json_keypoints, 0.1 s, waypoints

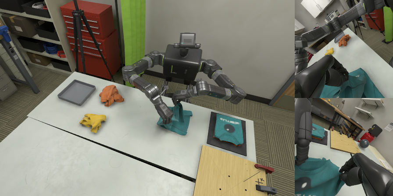R 652 -8 145, 0 17 -99, 57 81 14, 0, tips 15 37 124, 21 51 126, 3 49 126, -13 47 121, -28 50 110. L 486 22 153, 0 -15 -99, 0 99 -15, 0, tips 14 -39 125, 22 -50 125, 4 -50 125, -13 -47 121, -28 -49 109. Base. Camera 1304 6 1026, -66 -16 -73, -25 97 2
{"right": {"points": [652.4, -28.1, 263.3, 646.6, -16.1, 143.6, 658.0, 0.0, 146.4], "thumb": [14.9, 37.0, 124.5], "index": [21.5, 50.7, 125.8], "middle": [2.6, 49.2, 125.9], "ring": [-12.6, 47.1, 121.2], "little": [-27.5, 49.5, 109.6]}, "left": {"points": [486.1, 39.9, 271.7, 485.8, 32.2, 151.5, 485.8, 12.4, 154.5], "thumb": [13.8, -38.7, 124.9], "index": [21.6, -49.7, 125.5], "middle": [3.5, -49.6, 125.2], "ring": [-12.6, -46.9, 121.4], "little": [-27.8, -48.9, 109.5]}, "base": [0.0, 0.0, 0.000]}

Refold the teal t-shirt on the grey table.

{"right": {"points": [655.6, -49.6, 269.8, 649.9, -41.8, 149.8, 661.3, -25.5, 151.9], "thumb": [18.6, 68.5, 109.1], "index": [19.1, 31.4, 116.4], "middle": [4.7, 39.8, 120.7], "ring": [-12.6, 47.9, 121.2]}, "left": {"points": [478.2, 6.4, 284.3, 478.5, -5.2, 164.5, 478.6, -25.4, 168.2], "thumb": [18.7, -72.3, 108.5], "index": [18.4, -30.9, 116.6], "middle": [5.0, -41.0, 120.1], "ring": [-12.6, -46.6, 121.2], "little": [-27.8, -48.8, 109.5]}, "base": [0.1, -0.2, 0.000]}
